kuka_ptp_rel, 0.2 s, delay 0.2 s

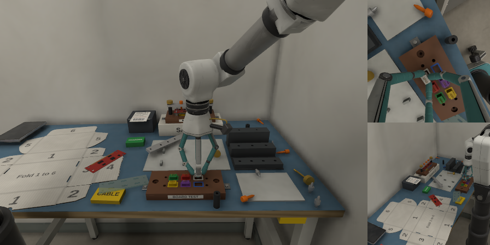R joints 75 89 -114 115 -111 53 89, 284 -412 42, 3 0 -100, -56 83 -2, 12, tips 0 -17 199, 3 2 196, -14 9 200. Torso joints 527. Base. Camera -220 -435 435, 91 11 -41, 10 -99 -4

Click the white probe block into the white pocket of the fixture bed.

PTP_REL {A1 -0.21, A2 -0.27, A3 -0.11, A4 -0.24, A5 -0.13, A6 -0.30, A7 0.65}
GRIP(0.0)
